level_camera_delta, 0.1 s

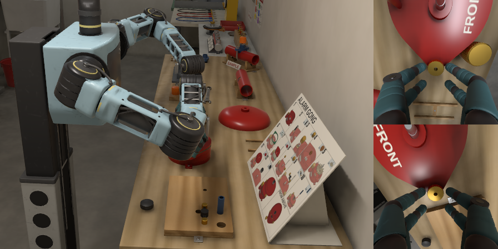R 30 655 1240, 0 100 0, 95 0 -32, 35, tips 18 -26 131, 19 26 131, -19 26 131, -19 -26 131. L 37 654 1457, 0 100 0, -100 0 -3, 34, tips 19 25 131, 19 -25 131, -19 -26 131, -19 26 131. Base. Camera 733, 2 41 91, 100 -4 0

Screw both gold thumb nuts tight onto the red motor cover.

R513499500500420500499t500500500i500500500m500500500r500500500 L489500495500419500499t500501500i500500500m500501500r500499500 B500500500
